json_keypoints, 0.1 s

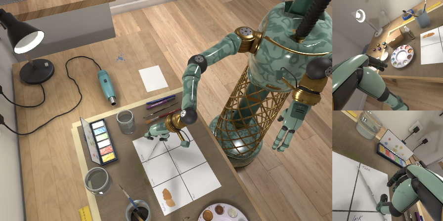R 516 -380 793, 2 -6 -100, 28 -96 6, 11, tips 14 22 90, 14 56 92, 6 37 62. L 455 -17 1001, 0 0 -100, -100 0 0, 81, tips 13 10 103, 18 -89 104, 3 -89 105. Camera 853 -223 1571, -51 -18 -84, -36 93 2
{"right": {"points": [513.5, -373.1, 912.6, 511.5, -364.7, 791.9, 520.2, -394.9, 793.7], "thumb": [13.9, 22.5, 90.2], "index": [14.4, 56.3, 91.7], "middle": [5.5, 36.7, 62.4]}, "left": {"points": [455.3, -17.0, 1121.5, 404.8, -16.8, 1001.5, 505.4, -16.8, 1001.4], "thumb": [12.7, 10.3, 103.3], "index": [17.8, -89.0, 104.3], "middle": [3.5, -89.5, 105.3]}}

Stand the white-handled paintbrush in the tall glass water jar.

{"right": {"points": [514.3, -374.3, 893.8, 512.4, -366.0, 773.1, 520.9, -395.9, 774.9], "thumb": [13.9, 22.3, 90.3], "index": [13.9, 56.2, 92.0], "middle": [5.5, 36.7, 62.9]}, "left": {"points": [455.3, -17.0, 1121.3, 405.0, -16.9, 1001.4, 505.6, -16.9, 1001.3]}}
